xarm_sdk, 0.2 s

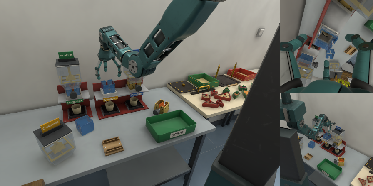R 613 -72 265, 1 -2 -100, -92 40 -1, 115, tips 0 -66 152, 57 33 153, -57 33 153. Base. Camera -94 402 611, 60 -64 -49, -71 -70 4
arm.set_servo_cartesian([612.7, -71.7, 265.2, -179.3, -0.8, -113.4])
arm.set_gripper_position(660)
arm.move_thumb(0.0, -66.3, 152.5)
arm.move_index(56.6, 32.7, 152.6)
arm.move_middle(-56.7, 32.7, 152.6)
base.move(0.0, 0.0, 0.0)

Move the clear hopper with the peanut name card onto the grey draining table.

arm.set_servo_cartesian([607.8, -86.3, 317.9, -179.2, -0.8, -117.4])
arm.set_gripper_position(832)
arm.move_thumb(0.0, -80.4, 153.0)
arm.move_index(71.7, 41.2, 152.6)
arm.move_middle(-71.7, 41.2, 152.6)
base.move(0.1, 0.0, 0.0)
